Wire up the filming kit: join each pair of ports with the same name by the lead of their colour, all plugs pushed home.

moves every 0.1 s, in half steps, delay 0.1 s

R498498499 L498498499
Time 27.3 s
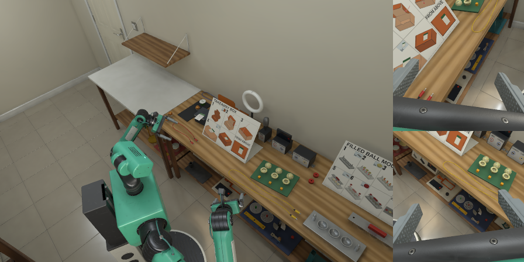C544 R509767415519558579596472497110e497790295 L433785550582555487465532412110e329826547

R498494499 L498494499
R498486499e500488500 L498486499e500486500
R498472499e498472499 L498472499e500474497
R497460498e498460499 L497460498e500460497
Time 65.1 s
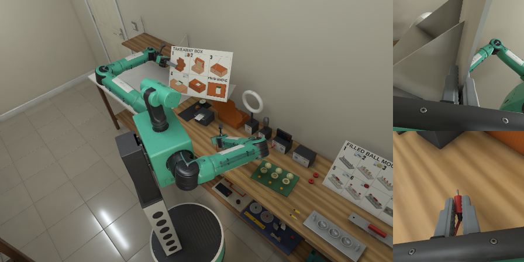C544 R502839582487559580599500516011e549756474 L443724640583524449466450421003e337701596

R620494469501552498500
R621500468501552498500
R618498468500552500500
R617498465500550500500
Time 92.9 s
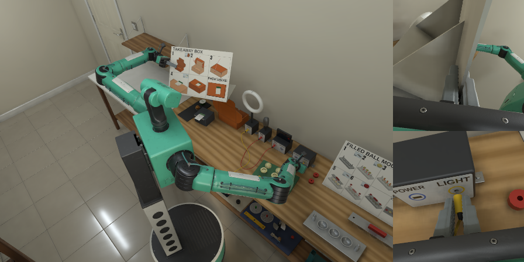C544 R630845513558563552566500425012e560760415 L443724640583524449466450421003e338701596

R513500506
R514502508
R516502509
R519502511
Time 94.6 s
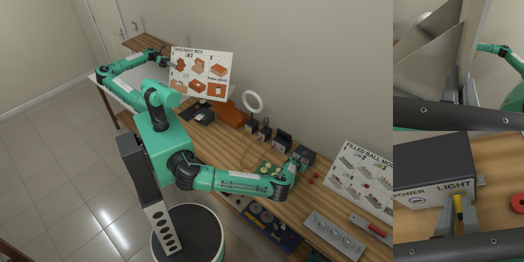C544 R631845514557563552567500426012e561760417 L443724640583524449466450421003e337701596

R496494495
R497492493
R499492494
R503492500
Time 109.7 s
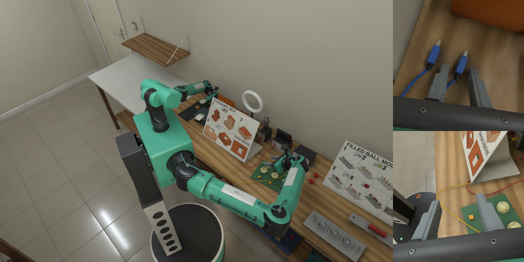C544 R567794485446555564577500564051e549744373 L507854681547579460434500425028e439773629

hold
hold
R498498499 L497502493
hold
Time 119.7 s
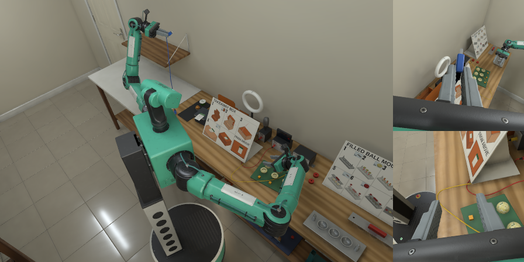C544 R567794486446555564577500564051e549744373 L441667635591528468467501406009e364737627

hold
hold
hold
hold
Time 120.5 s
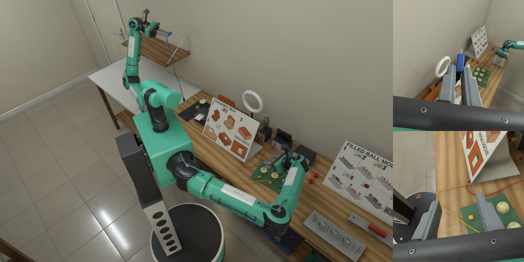C544 R567794486446555564577500564051e549744373 L441667635591528468467501406009e364737627

hold
hold
hold
hold
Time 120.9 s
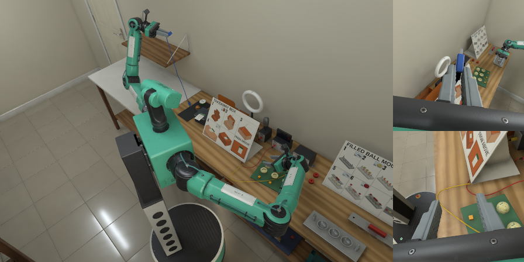C544 R567794486446555564577500564051e549744373 L441667635591528468467501406009e364737627

hold
L505522489498504499500
L511550481498508499500e461526475
L514578470501514498500e451538465
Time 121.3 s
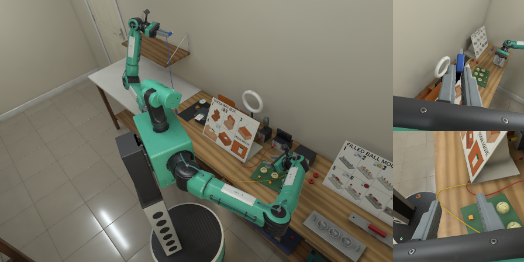C544 R567794486446555564577500564051e549744373 L442668634590527467466500406009e362737626

L515594464504522501500
L519606459506532502500
L518606461507536505500
L519604459507538505500
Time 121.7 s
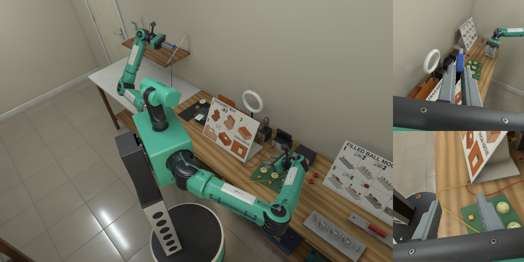C544 R566794486446555564577500564051e549743373 L446691627583529452449503414009e351746617

L518602457505540503500
L519600455504540501500e495508497
L523598453504538501500e505508503
L528594449501534498500
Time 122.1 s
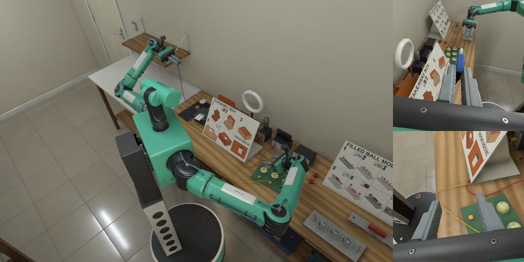C544 R567794486446555564577500564051e549743373 L450710619568532434429505429009e349747616

L534592445500532497500
L538592443495528497500
L544586441492522494500
L548586439489518492500
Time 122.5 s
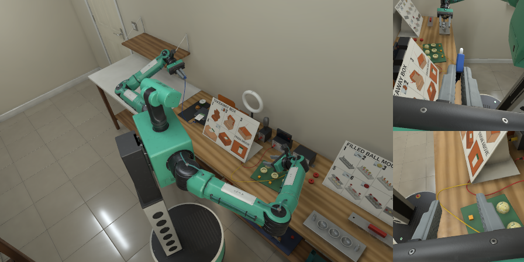C544 R567794486446555564577500564051e549743373 L458730609552530420415506448009e350747617

L549584437488512489500e523492519
L553582439486508488500e530494524
L554582440482504487500
L556582441482500487500
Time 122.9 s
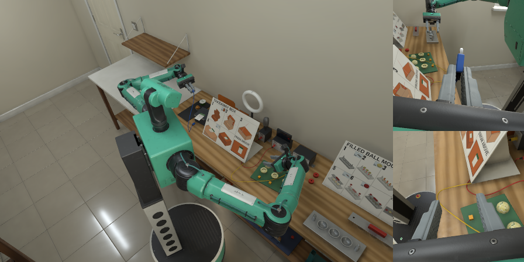C544 R567794486446555564577500564051e549744373 L469749596544518412410508456009e355745621

L556584441482496487500
L557582440484494488500
L557580440484492491500
L563574434487490494500
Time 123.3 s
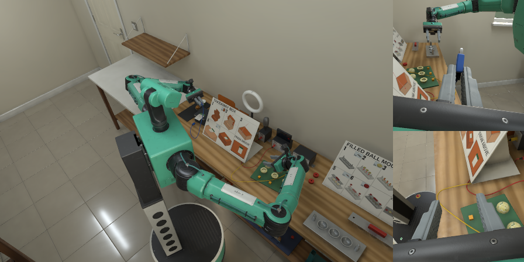C544 R567794486446555564577500564051e549744373 L481767583546502411412510455009e367740629

Re499502504 L567566430494488498500e606498538
L571560423506480509500
L574556415518470523500
L573542414526468533500
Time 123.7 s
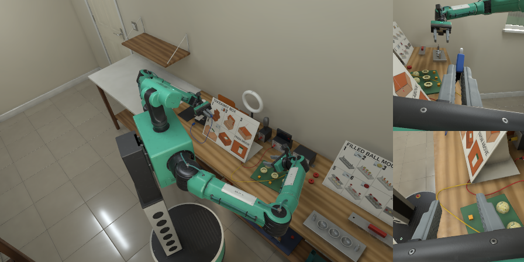C544 R567794486446555564577500564051e549744373 L496782569554498416416508446009e387738636

R494496501502498501497 L570532417528470537500
R487494518502492501500 L568528418531474539500
R476490537500486500494 L568526418533476540500
R463482560500480500500 L565522421534478541500e682448491
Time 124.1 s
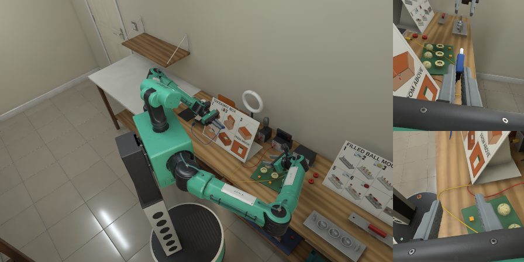C544 R566793487444554563575500566048e550744374 L511791551566529431428500431009e405739640

R453476574502474501495 L561522421537478545500e704432470
R449476579502472501500 L554522423538482544500e707430443
R449478576502472501500 L553520425537484541500e697432421
R443494570502478501500 L542516437530486534500e660442412
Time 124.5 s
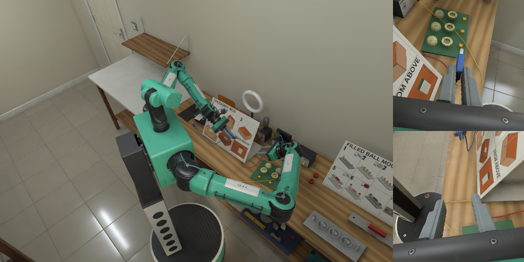C544 R557789502434553552562500578037e557744389 L524797535560564452439498421009e446726634

R434510566502484501500 L530510447525490527500e621446419
R438524549502492501500 L514504470513494516500
R451526531501498498497 L502498490505498506500
R470520515
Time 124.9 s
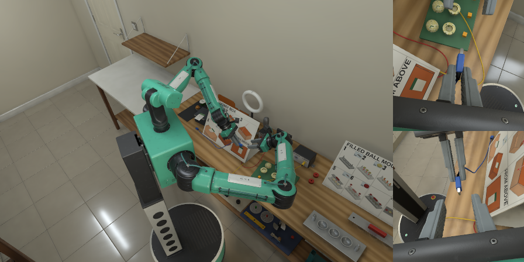C544 R545791515427552544552500586037e561746403 L531799524547582469445500416009e471716619

R488506506
L500498500
hold
hold
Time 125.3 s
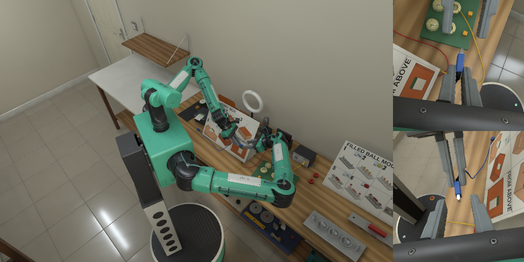C544 R542794517428553544552500585034e561748404 L531799524547583469446500416009e472716618

hold
hold
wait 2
R497498500 L499500502
L500502503
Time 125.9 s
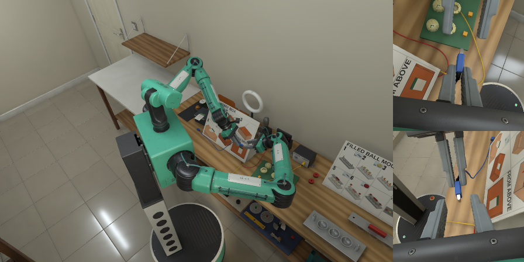C544 R542794517428553545552500585034e561748404 L532799524547583469445500416009e472716618

L499500502
hold
hold
R486506510500500500489
R475514519500502500500
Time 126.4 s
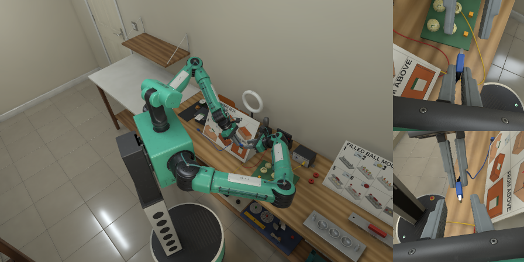C544 R542794517428553545552500585034e561748404 L532799524547583469446500416009e472716618

R472514519e503504520
R479510512
R489504505
hold
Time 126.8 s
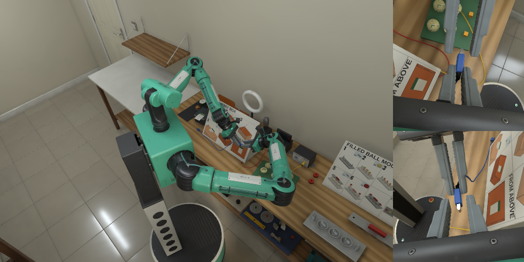C544 R537796521428553545553500585023e562748407 L532799524547583469445500416009e472716618

hold
R497498500500500500477
hold
hold
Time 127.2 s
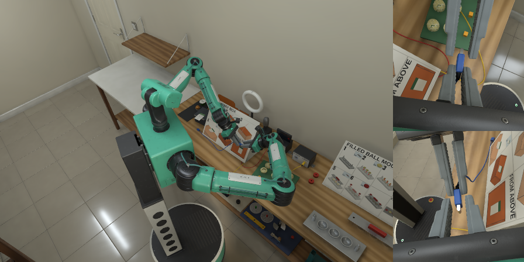C544 R537797521428553545553500585010e562749407 L532800524547583470446500416009e472716619

hold
hold
hold
L497500498498500499527
hold
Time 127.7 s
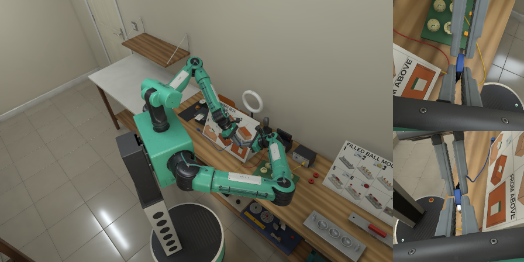C544 R537797521428553545553500585009e562749407 L532799524547583470446500416010e472716619

L497498500500500500500
hold
L497498500497500500500
L496498502491498499500
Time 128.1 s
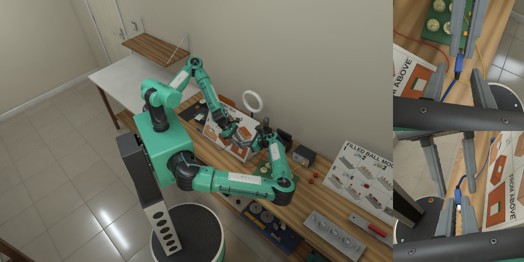C544 R537797521428553545553500585009e562749407 L532799524547582469446500416036e471716619

R498500499505500496500 L494496505484498498500
R497500500514500490500 L491492506478496499500
R497500500526500484500 L489492505474496502500
R498500499535500478500 L489492505473496500500
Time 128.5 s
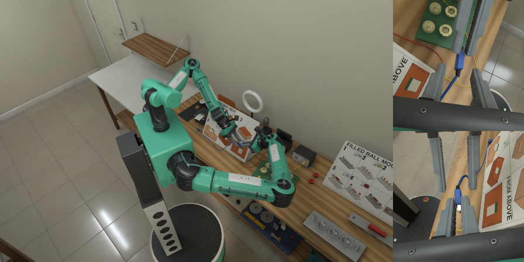C544 R537797522430553549553492585009e561749405 L531799525548578460447489416036e466720623

R498500499542500476500 L491492506474496499500
R498500499544500472500 L490492508474496499500
R497500498544500472500 L490490508473496500500
R498498499543500474500e478538462 L490490508473496500500
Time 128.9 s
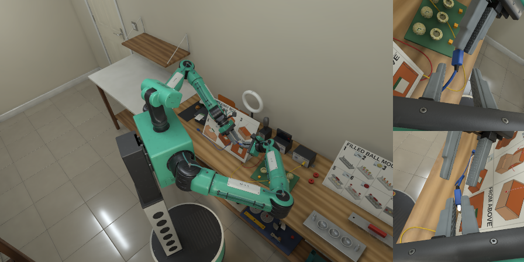C544 R537798521440548564547457577009e558755397 L529797527550569447450473418036e457726629

R498498499544500475500 L493492507476496500500
R497498498544500475500 L494494505481496499500
R497498498544500472500 L496496502488498499500
R497498498544500472500
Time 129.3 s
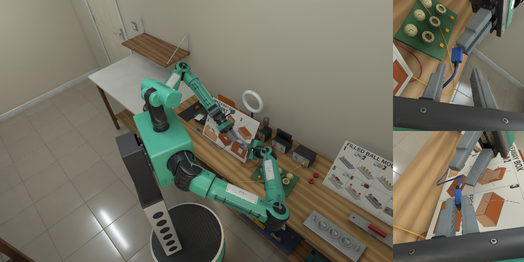C544 R537798521448536577536427558009e552764388 L528796529552559438452460422036e449730633

R497498498539502476500
R497498498533500481500e475542487
R497496498521500488500
hold
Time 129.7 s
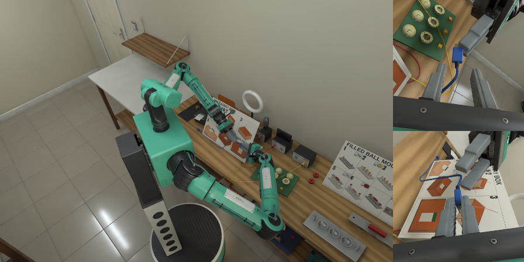C544 R537797521453523585522410537009e546775383 L528796528552559438452460422036e448730633

hold
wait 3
L497498498
L495498497
hold
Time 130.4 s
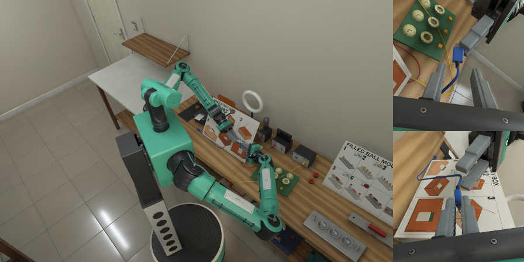C544 R537797521454522586522409535009e545776383 L528796528552559438452460422036e449730633

hold
L498500499
hold
L502500497500498500497
L509502491499496502500
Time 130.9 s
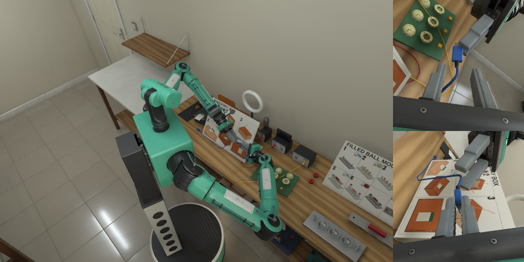C544 R537797521453522586522409535009e545776383 L528796528552559438452460422035e449731633

L516508487500494503496
L524512483502492504500
L523512482503492502500
L516510484502496501500
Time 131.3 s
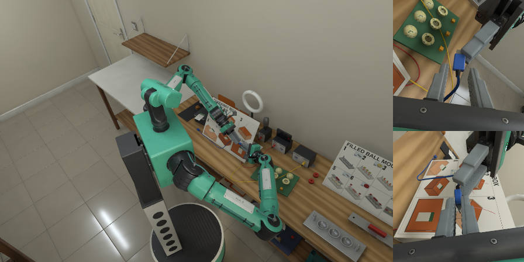C544 R537797521454522586522409535009e545776383 L532798526553560441457459420029e452735632

L507506490
hold
L498498499
L498498499
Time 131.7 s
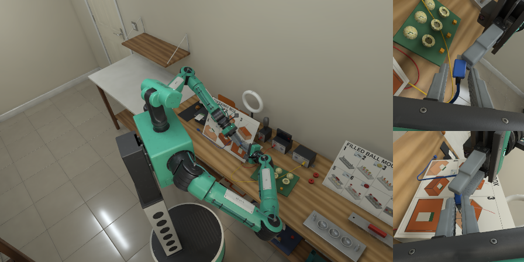C544 R537797521453522586522409535009e545776383 L534799524554561441458459419029e456738630

L498498499500500500471
hold
hold
hold
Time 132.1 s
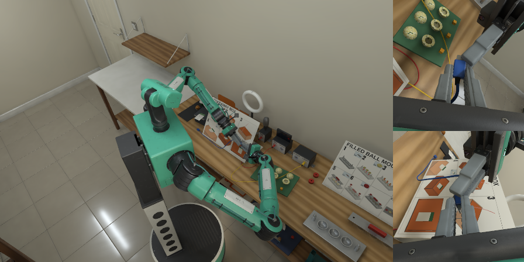C544 R537797521454522586522409535009e545776383 L534799524553561441458459419016e456738630

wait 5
L497498500
hold
hold
R498498499501500498523
hold
hold
L498498499
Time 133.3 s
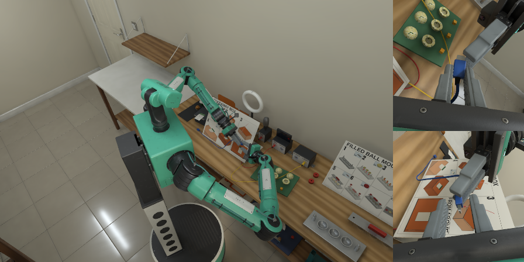C544 R537797521454522586521409535032e545776383 L534799524554561441458459419016e456738630

R502496490
R514492470
R526486445500500500507 L490492503497502493500
R538482422 L479480509492508484500
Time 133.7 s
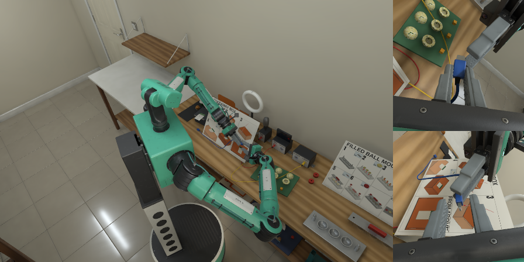C544 R538797518454522586521409535032e544775380 L534799524553561441458459419016e456738630

R540484416494502505500 L463468518485514472500
R536492425484506516500 L450456526478518462500
R527500441474510523500 L442448530474520457500
R522506447468512529500e496452470 L440446533473522454500
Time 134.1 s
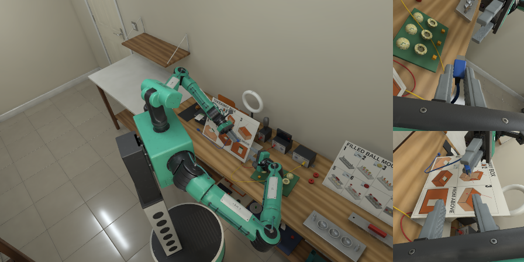C544 R547794502455524586527412539039e539769368 L528793528558544431444461427016e441741636

R520508451463514532500 L437446534473522454500
R518510449463514532500 L438446532473522454500
R518512449463514532500 L438444532473522454500e441500505
R518512449461514531500 L438442532473524454500
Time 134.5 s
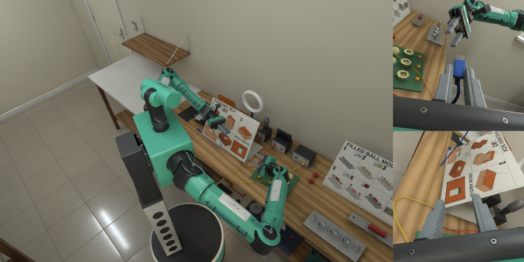C544 R551796491456536583549433555039e537760362 L515782535555511417422471444016e422741639

R517512451461514531500 L439440531475522456500
R518512449463514532500 L437440531473522454500
R517510448463514532500 L429436531480524462500
R517510448461514531500 L419426536492530473500
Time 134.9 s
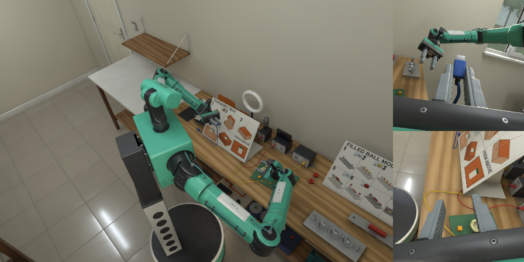C544 R555799480455547576568464563039e536754359 L502770542540480411408491461016e411742640

R513508453466512527500 L411416535504532483500e427462495
R509508463474510523500 L410412534511532488500
R506504475481508516500 L409406532514532490500
L413406529514532490500
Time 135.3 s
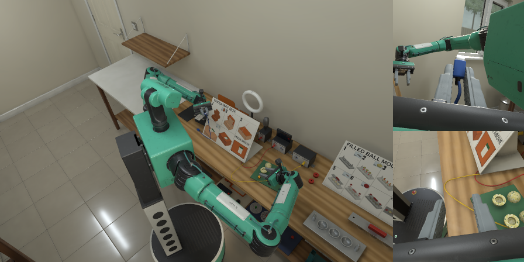C544 R559801470450555568579495562039e536750358 L484753549517475404402505482016e395736638

L412402528513534492500
R500500500 L413402529513534492500
L417404527514536490500
R498498499 L422404521515540489500
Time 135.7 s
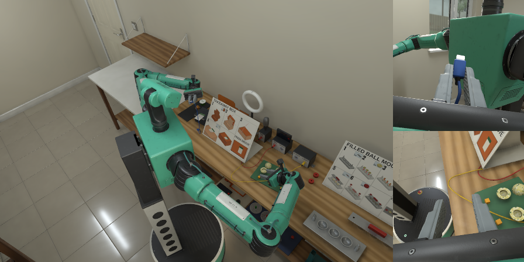C544 R559801469450556566580500560039e536750358 L466733556493485401401512505016e380735634

L454420502515528496500
L504448473513502506500
L551482448507478515500
L583512431505466518500
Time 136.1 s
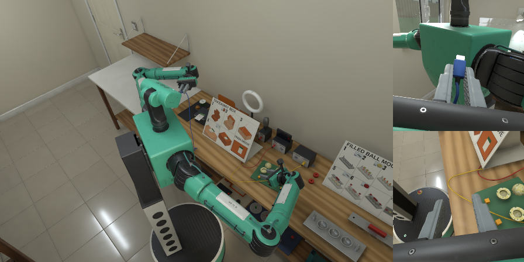C544 R559801469450556566580500561039e536750358 L457717556476496403403513523016e381733635

L602530425503462520500e561476514
L607538424505462518500e573470515
L609538425505462518500e580472515
L608540427505462518500e594474510
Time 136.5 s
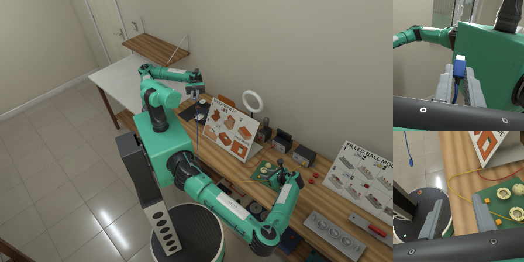C544 R559801469450556566580500561039e536750358 L477722541501497400400499499016e393728638

L608542427505462518500e602476508
L607542428505462518500e611482502
L608544429505462518500e624490494
L608544429505462518500e632504486
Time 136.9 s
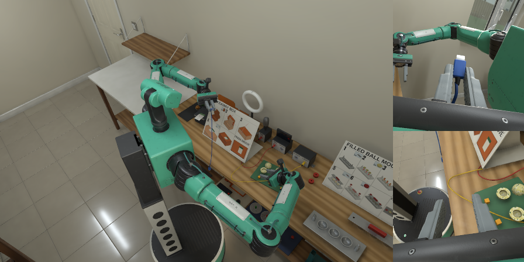C544 R559801469450556566580500561039e536750358 L503732524529503404406485471016e421723639

L607546431503462517500e635520478
L608550437505462518500
L606558447506460519500
L604566460506458519500e614564460
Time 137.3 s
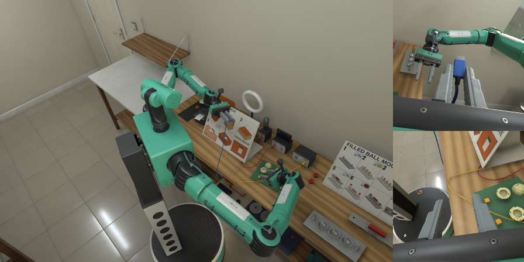C544 R559801469450556566580500561039e536750358 L523741512549509413417476450016e442726635

Re505496506 L601578478506454519500e601564454
L594586498509450519500e585558452
L587596515511446520500e573554456
L580600529513446519500e563548456
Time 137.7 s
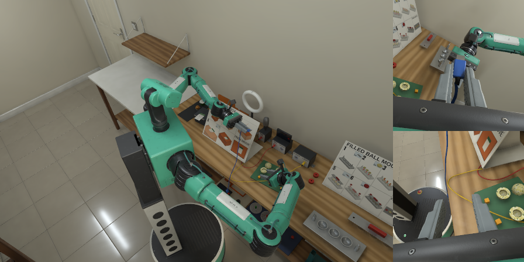C544 R560801469450556566580500561039e536749358 L545758507572522434440469426016e463739626

L576606539513446519500e557552454
L574608545513448519500
L570612547512448521500
L569608548512448521500
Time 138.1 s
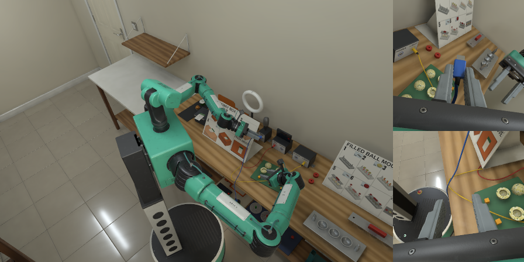C544 R559801469450556566580500561039e536750357 L561780514586538466476471407016e475750617

L569610548513446519500
L565608546513448519500
L563608547513448519500
L564608548513446519500
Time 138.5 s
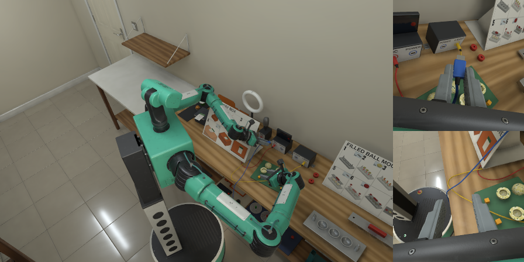C544 R560801469450556566580500561039e536750357 L576803523586552502515478404016e486759604

L561608548513446519500
L554608548512448521500
L544604545512454518500
L534598541510462514500
